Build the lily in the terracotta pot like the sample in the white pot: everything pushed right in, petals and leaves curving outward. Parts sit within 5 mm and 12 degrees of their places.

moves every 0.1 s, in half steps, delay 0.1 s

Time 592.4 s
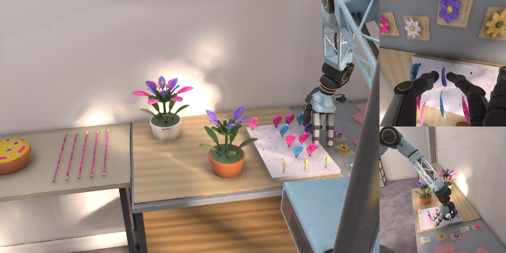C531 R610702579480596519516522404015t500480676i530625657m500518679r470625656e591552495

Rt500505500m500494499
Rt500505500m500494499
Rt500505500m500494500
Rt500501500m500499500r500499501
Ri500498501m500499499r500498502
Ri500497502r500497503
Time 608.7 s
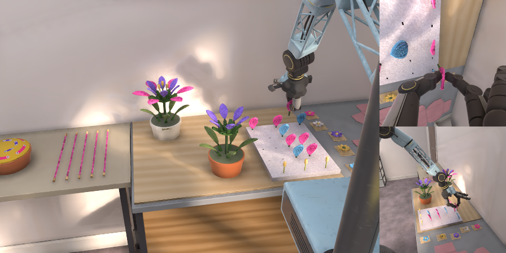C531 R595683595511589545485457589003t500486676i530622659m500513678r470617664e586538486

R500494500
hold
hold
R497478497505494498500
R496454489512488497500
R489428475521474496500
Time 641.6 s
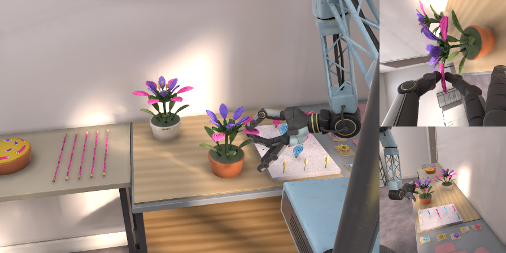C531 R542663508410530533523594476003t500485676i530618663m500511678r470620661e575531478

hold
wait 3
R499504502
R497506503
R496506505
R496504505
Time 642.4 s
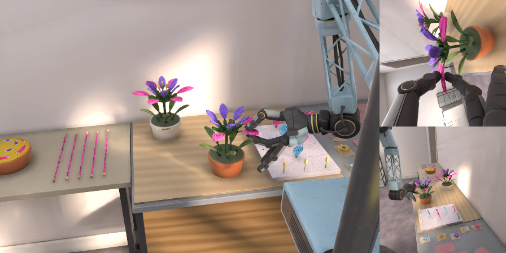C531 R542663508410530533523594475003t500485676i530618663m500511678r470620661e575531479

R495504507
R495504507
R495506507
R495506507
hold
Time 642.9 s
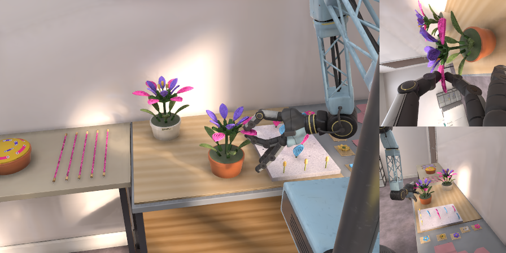C531 R541665510410530533523594476003t500485676i530618663m500511678r470620661e574532479

hold
hold
hold
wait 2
R496504505
R491508509
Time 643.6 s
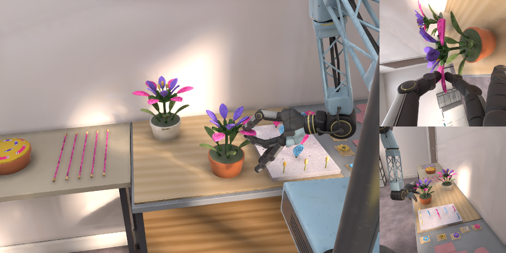C531 R540665511410530533523594476003t500485676i530618663m500511678r470620661e574533480

R491508511
R493506510
hold
hold
R500500500
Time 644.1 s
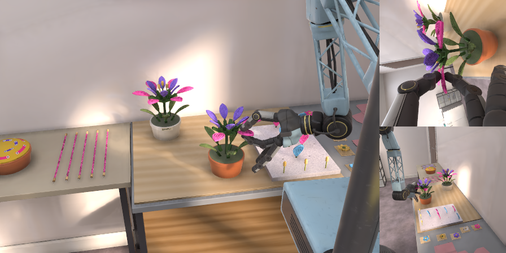C531 R539667513410530533523594476003t500485676i530618663m500511678r470620661e573534480

hold
Ri500503498m500499500
Ri500501499
Rt500499500i500500499m500501500
Ri500499501
Rt500498500m500501500
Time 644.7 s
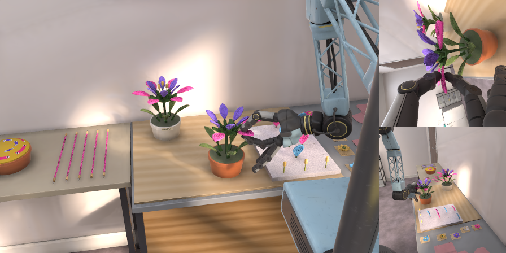C531 R539667513410530533523594476004t500485676i530619662m500512678r470620661e573534480

Rt500498500m500502500
Rt500496500m500504500
Rt500495500i500502499m500506500r500502499
Rt500496500i500504497r500503498
Ri500505496r500503497
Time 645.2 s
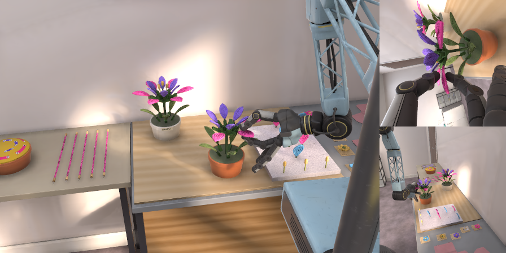C531 R539667513410530533523594476011t500481676i530619662m500515678r470620660e573534480

Ri500504496m500502500r500502498
Ri500503497r500502498
hold
R505500498i500505496r500501499
R512498497
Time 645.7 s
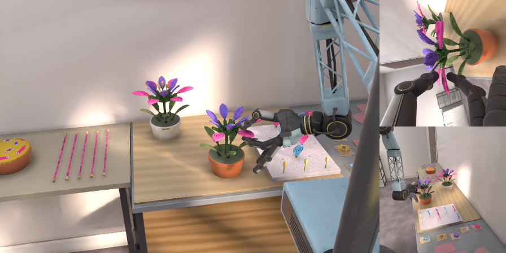C531 R539667513410530533523594476017t500479676i530621660m500519678r470624657e573534480

R523498493i500504496
R529496489i500501499
R532496486
R532496486e512500503
R526498490
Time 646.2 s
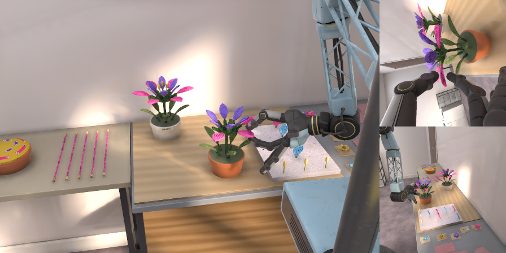C531 R544666510411530533523594476017t500479676i530625657m500519678r470624657e577534481

R514500493
R505500498
hold
hold
hold
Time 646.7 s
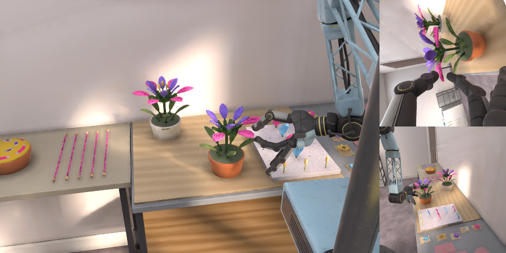C531 R548666509410530533523594476017t500479676i530625657m500519678r470624657e578534482

R514498498501494492500
R530498496502488481500
R543496502504474467500
R546498510506462452500e467446446
R547502523511452446500e453452444
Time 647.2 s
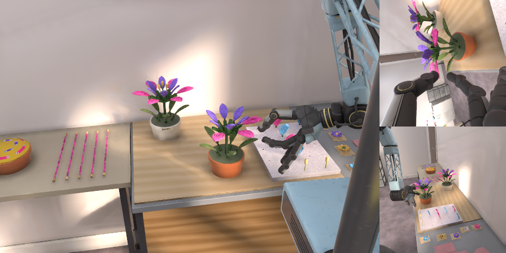C531 R553666508412541525536591480017t500479676i530625657m500519678r470624657e578529478

R545506533514446443500e449468453
R547508543517442446500e449484467
R546508544520438450500e447498476
R545514546523438453500e448508484
R542516549526438457500e449512486
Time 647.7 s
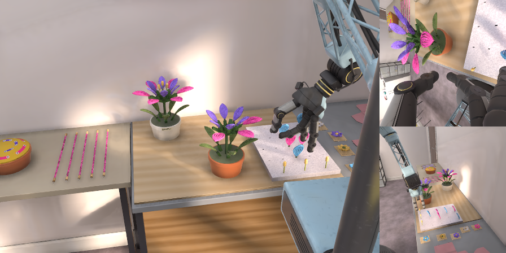C531 R567669517439579495576561525017t500479676i530625657m500519678r470624657e566522467

R542516549528438458500e450514489
R542516549529438458500e449512486
R540518548531438459500e451512483
R538520547533438460500e452510479
R536522547534440458500
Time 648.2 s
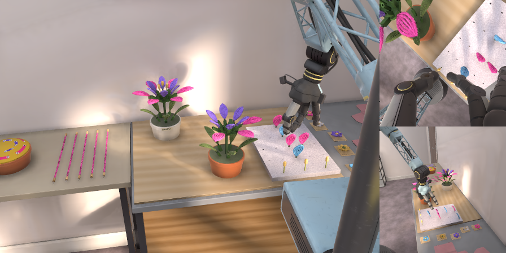C531 R579674530475597494562521575017t500479676i530625657m500519678r470624657e554525464

R535522544537442457500
R534526541537444455500
R531526538535446454500
R526526531532454457500
R521524527530464463500
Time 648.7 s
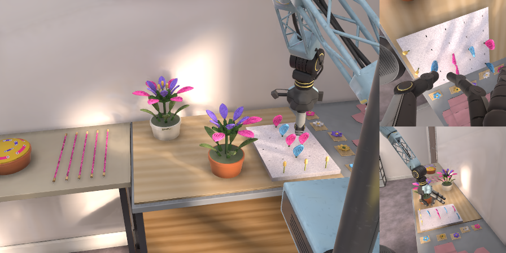C531 R589680542509597521517478596017t500479676i530625657m500519678r470624657e546526460

R520526524526468466500
R521530522523474469500
R518532523518480473500
R514530522513486482500
R511528520506492492500
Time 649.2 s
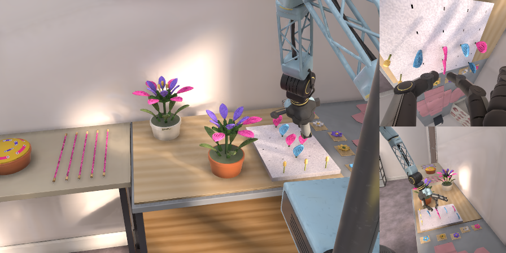C531 R594687549526586544486459590017t500479676i530625657m500519678r470624657e554526465

R507522514
R504512506502500501500
R502502501502500501500
hold
hold
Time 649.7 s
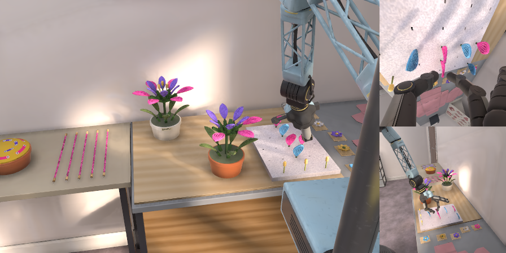C531 R596690551527585546483457589017t500479676i530625657m500519678r470624657e560529471

hold
R500500500
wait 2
R502508505
R507518510
R511528516
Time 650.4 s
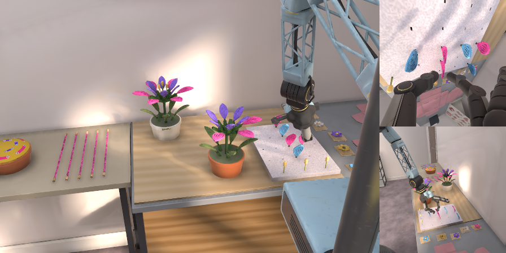C531 R596691552527585546483457589017t500479676i530625657m500519678r470624657e561529471

R511532520
R509534519
R511532520
R509524515
R507516510
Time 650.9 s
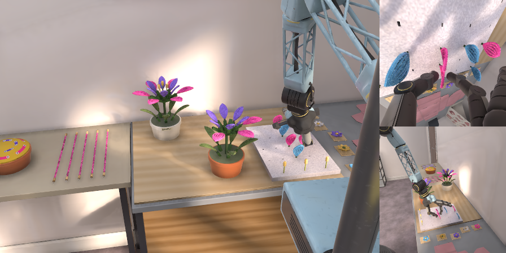C531 R599700557527585546483457589017t500479676i530625657m500519678r470624657e564536478

hold
R501502503
hold
hold
Rt500502500m500498500
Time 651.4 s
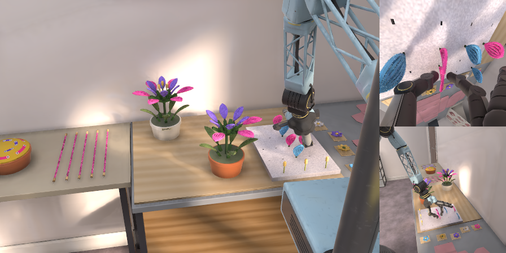C531 R599701558527585546483457589017t500479676i530625657m500519678r470624657e565538480

Rt500505500m500495500
Rm500495500
Rt500505500m500494500
Rt500505500m500494500
Rt500505500m500494500
Rt500505500m500494500
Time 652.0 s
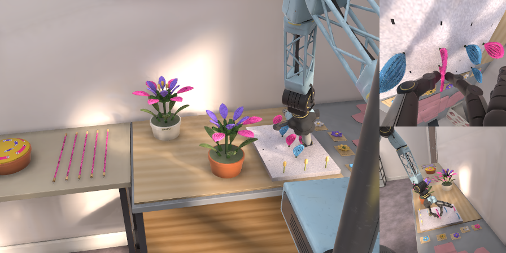C531 R599701558527585546483457589005t500484676i530625657m500513678r470624657e565538480

Rt500501500i500498501m500498499r500499501
Rt500500499i500497502r500498502
Ri500497503r500497503
Ri500498502r500497503
hold
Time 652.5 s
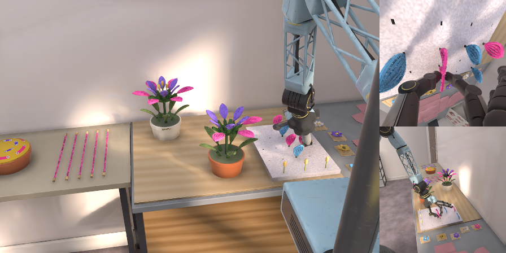C531 R599701558527585546483457589003t500485676i530622659m500512679r470623658e565538480

hold
R500490500
R500480500
R500464500
R501452498
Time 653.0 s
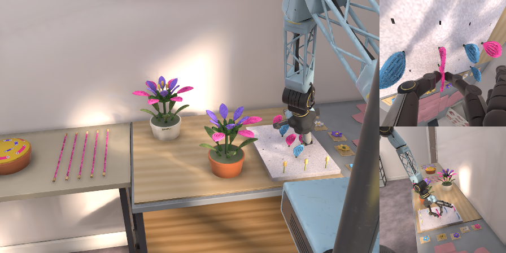C531 R599700558527585546483457589004t500485676i530621660m500512678r470621660e564537479

R501440498
R500434500
R499444502
R500460500
R502482501
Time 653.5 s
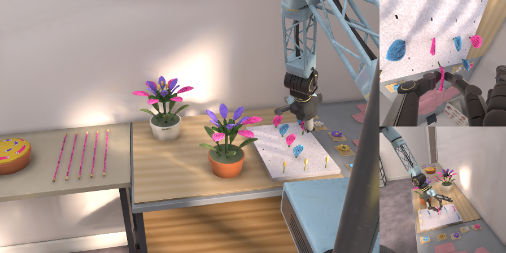C531 R599685558527585546483457589003t500485676i530621660m500511678r470621660e558528469

R502494501
hold
hold
R497482501497496507500
R493462501491488516500
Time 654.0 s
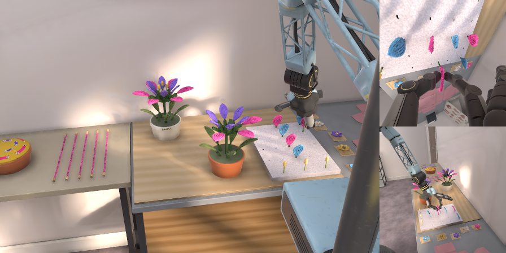C531 R599682558527585546483457589003t500485676i530621660m500511678r470621660e556528467

R482450505481474524500r500499500e589444487
R468450508474458528500e597452493
R458456512474448530500e600466501
R453462512475444531500e595482512
R450468515478440530500e589500522
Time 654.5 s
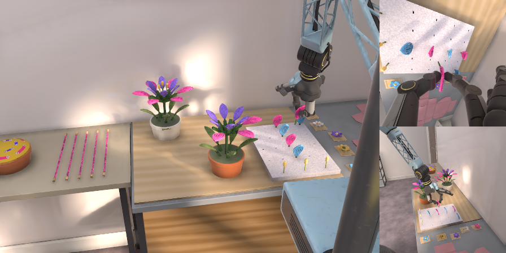C531 R592672559499594535466467588003t500485676i530621660m500511678r470620661e575517465

R441470515482434531500e582514532
R436472515485430535500e574530541
R434474517486428537500
R434480517489428539500
R432482516493430541500
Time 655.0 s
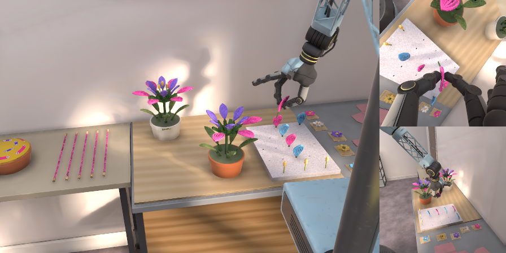C531 R576664562462592507429466561003t500485676i530621660m500511678r470620660e593521474

R434484515495432541500
R433486512498432543500e538590567
R434490510499434546500e529602568
R437492509500436548500
R440494506502440549500
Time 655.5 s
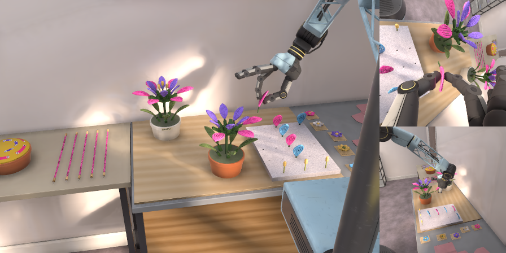C531 R558660564439574472421440514003t500485676i530621660m500511678r470620660e604541489

R446498504504444550500
R448500499504448550500
R450504495502452549500
R453508492502456549500
R457514483500464550500
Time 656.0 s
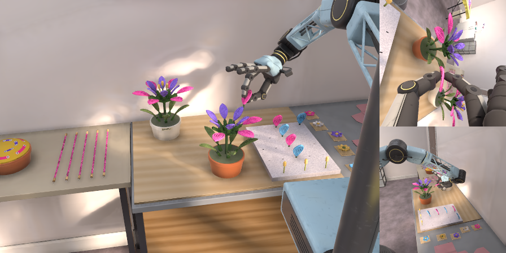C531 R545658564435551444450415481003t500485676i530621660m500511678r470620660e605572503

R463518475494474548500
R473520473492484538500
R480518476489494526500
R490512483492500514500
hold
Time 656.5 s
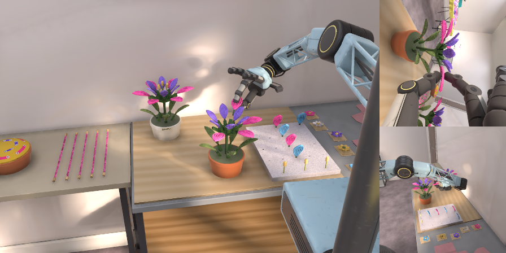C531 R536662558436523427492403476003t500485676i530621660m500511678r470620660e603595507

hold
R498500499
hold
hold
hold
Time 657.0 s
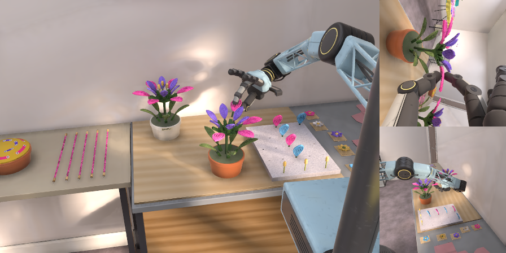C531 R535663557435521427494403478003t500485676i530621660m500511678r470620660e604596507

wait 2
R497502497
R496504494
R495504491
R497504492e496492500
R497504492e495494502
R497506492e495496502
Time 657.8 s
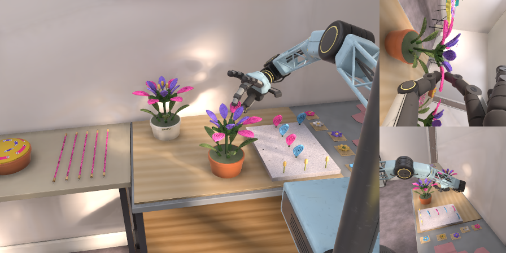C531 R534664555435521427494403478003t500485676i530621660m500511678r470620660e603595507

R498506490
R498506490
hold
hold
hold
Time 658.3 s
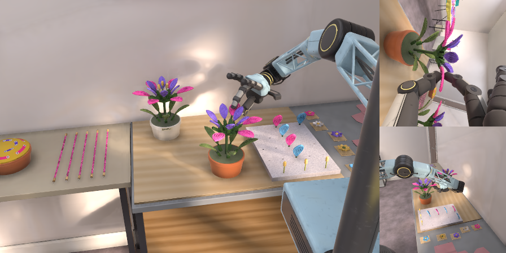C531 R534665554435521427494403478003t500485676i530621660m500511678r470620660e603594507

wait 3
R499504493
R495508487
R495508487
R496506489
hold
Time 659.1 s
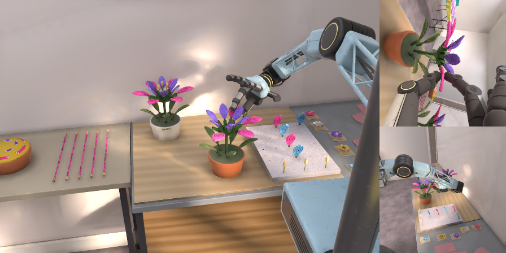C531 R533666552435521427494403478003t500485676i530621660m500511678r470620660e603592507

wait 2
Rm500499500
Rt500501500m500499500
Rt500499500m500501500
hold
Rt500498500m500502500
Rt500498500m500502500
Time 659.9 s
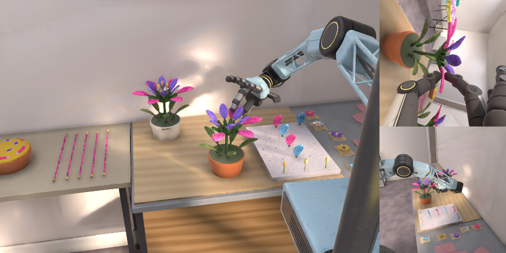C531 R533667551435521427494403478005t500484676i530621660m500512678r470620660e603592507

Rt500495500m500506500
Rt500495500i500502498m500506500r500502498
Ri500503497r500504498
Rt500498500i500503497
Rr500503498
